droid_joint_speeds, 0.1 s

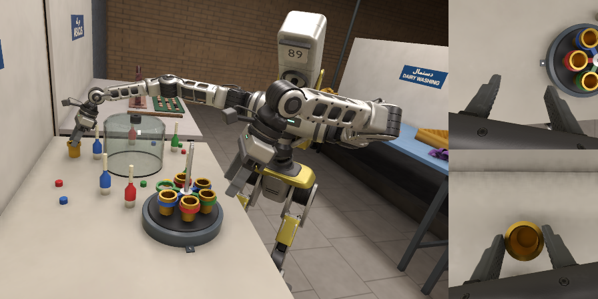R joints 97 81 -118 46 -71 51 -9, 399 -747 71, 37 -22 -90, -51 -86 0, 51. L joints 113 14 -102 58 -62 77 -17, 578 28 277, 17 -30 -94, -87 -50 0, 60. Torso joints 330. Base. Camera 1072 220 571, -84 -38 -39, -46 87 16

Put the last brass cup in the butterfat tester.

[0.52, 0.22, 0.26, 0.33, -0.54, 0.47, -0.12, 0.63, 0.00, -0.01, 0.00, 0.00, 0.00, 0.00, 0.01, 0.45, 0.001, 0.000, 0.000, 0.00]
